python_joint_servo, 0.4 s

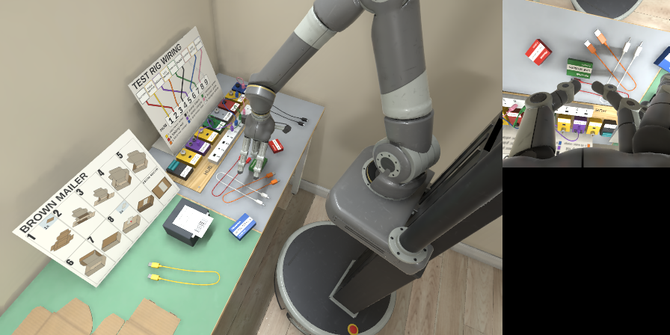R joints 17 27 28 127 -34 37 -90, 478 58 939, 1 -1 -100, -36 93 -1, 18, tips 0 -22 176, 30 125 157, 0 20 178, -30 118 163. Torso joints 814. Base. Camera 64 595 1777, 37 -44 -82, -76 -65 0
arm.servo_j([0.296, 0.464, 0.492, 2.211, -0.596, 0.638, -1.575])
arm.gripper.move(0.018)
arm.move_thumb(0.000, -0.022, 0.176)
arm.move_index(0.030, 0.125, 0.157)
arm.move_middle(0.000, 0.020, 0.178)
arm.move_ring(-0.030, 0.118, 0.163)
torso.move(0.814)
base.move(0.000, 0.000, 0.000)

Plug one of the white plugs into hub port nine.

arm.servo_j([0.069, 0.402, 0.484, 2.330, -0.548, 0.559, -1.190])
arm.move_thumb(0.000, -0.021, 0.176)
arm.move_index(0.030, 0.124, 0.157)
arm.move_middle(0.000, 0.020, 0.179)
arm.move_ring(-0.030, 0.121, 0.160)
